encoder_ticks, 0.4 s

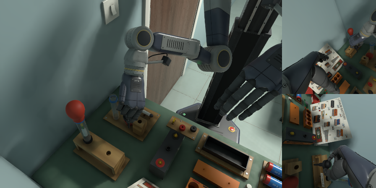R joints -15 43 59 91 -4 -88 -86, 556 -353 1009, 20 -29 -94, 83 56 0, 15, tips 15 25 124, 15 67 126, 7 44 65, -9 40 58, -21 41 53. L joints 0 65 -44 89 38 -89 29, 523 -87 1182, 3 -16 -99, -85 52 -11, 96, tips 15 12 123, 21 -106 124, 4 -106 125, -13 -107 122, -28 -104 102. Torso joints 690. Base. Camera 871 -189 1524, -61 -23 -76, -37 93 1
1880,2542,2718,3082,2007,1043,1065,15,15,25,124,15,67,126,7,44,65,-9,40,58,-21,41,53,2052,2788,1548,3062,2479,1031,2377,96,15,12,123,21,-106,124,4,-106,125,-13,-107,122,-28,-104,102,690,0,0,2048

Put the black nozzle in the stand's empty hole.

1998,2671,2669,2815,1946,1168,1060,0,16,41,120,17,52,121,7,45,62,-10,42,57,-22,42,50,2052,2789,1548,3063,2480,1030,2378,96,15,12,123,21,-106,124,4,-106,125,-13,-107,122,-28,-104,102,690,0,0,2048
